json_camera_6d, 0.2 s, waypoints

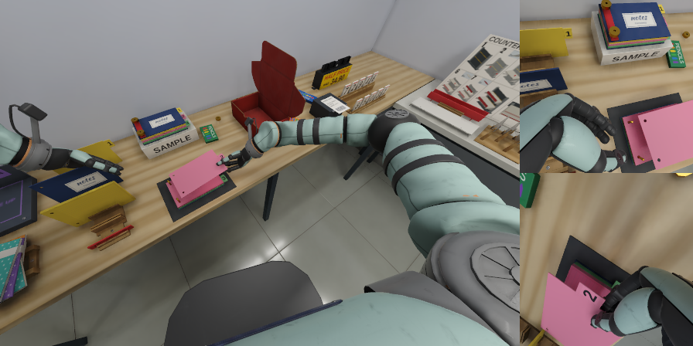R -133 -28 579, -95 26 -16, 0 53 85, 0, tips 13 35 105, 17 44 106, 3 44 105. L -362 -8 434, 80 36 48, 49 5 -87, 19, tips 13 -24 104, 18 -55 106, 4 -55 105. Base. Camera 545, 4 -57 -82
{"right": {"position": [-0.133, -0.028, 0.579], "rotation": [-0.302, -0.810, 0.503, 0.004, 0.527, 0.850], "gripper": 0.000, "thumb": [0.013, 0.035, 0.105], "index": [0.017, 0.044, 0.106], "middle": [0.003, 0.044, 0.105]}, "left": {"position": [-0.362, -0.008, 0.434], "rotation": [0.333, -0.933, 0.137, 0.492, 0.048, -0.869], "gripper": 0.019, "thumb": [0.013, -0.024, 0.104], "index": [0.018, -0.055, 0.106], "middle": [0.004, -0.055, 0.105]}, "base": [0.000, 0.000, 0.000]}

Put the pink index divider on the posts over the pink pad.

{"right": {"position": [-0.139, -0.023, 0.578], "rotation": [-0.302, -0.810, 0.502, 0.003, 0.525, 0.851], "gripper": 0.000, "thumb": [0.014, 0.048, 0.100], "index": [0.017, 0.034, 0.102], "middle": [0.003, 0.040, 0.103]}, "left": {"position": [-0.361, -0.009, 0.433], "rotation": [0.333, -0.933, 0.137, 0.492, 0.048, -0.869], "gripper": 0.019, "thumb": [0.013, -0.024, 0.104], "index": [0.018, -0.054, 0.106], "middle": [0.004, -0.055, 0.105]}, "base": [0.000, 0.000, -0.001]}
